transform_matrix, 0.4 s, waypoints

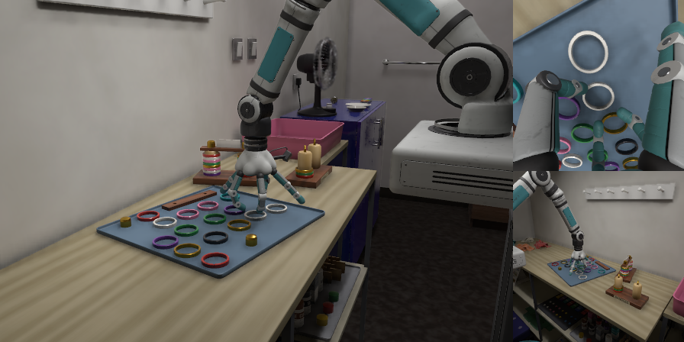R 544 -48 39, 0 -1 -100, -7 100 -1, 62, tips 0 -39 141, 113 -36 129, 23 31 141, -23 32 141, -113 -36 129. Base. Camera 36 965 443, 43 -86 -27, -89 -45 0
matrix: -0.997 -0.072 -0.001 0.544 -0.072 0.997 -0.008 -0.048 0.002 -0.008 -1.000 0.039; gripper: 0.062; thumb: 0.000 -0.039 0.141; index: 0.113 -0.036 0.129; middle: 0.023 0.031 0.141; ring: -0.023 0.032 0.141; little: -0.113 -0.036 0.129
base: 0.000 0.000 0.000

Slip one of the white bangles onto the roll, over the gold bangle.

matrix: -0.997 -0.072 -0.001 0.544 -0.072 0.997 -0.008 -0.049 0.002 -0.008 -1.000 0.009; middle: 0.023 0.031 0.140; ring: -0.023 0.031 0.140; little: -0.113 -0.036 0.130
